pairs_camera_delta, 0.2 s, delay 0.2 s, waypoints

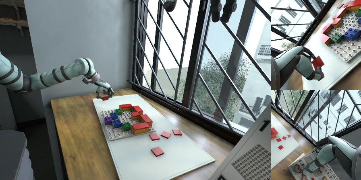R 85 -109 185, -5 94 33, 88 -11 47, 81, tips 13 -10 103, 18 89 104, 3 90 105. L -164 48 744, -6 94 34, -92 8 -38, 16, tips 14 -19 91, 14 -58 91, 5 -37 54. Camera 356, 5 -94 -33

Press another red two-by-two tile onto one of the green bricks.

R: position x=+1 y=+0 z=+0 rotation rx=+0.1 ry=+0.0 rz=+0.0 thumb thumb_x=+0 thumb_y=+0 thumb_z=+0 | L: position x=+58 y=+23 z=-56 rotation rx=-0.1 ry=+0.0 rz=-0.1 grip=-14 thumb thumb_x=+1 thumb_y=-4 thumb_z=-1 index index_x=+1 index_y=+5 index_z=-1 middle middle_x=+0 middle_y=+0 middle_z=+0
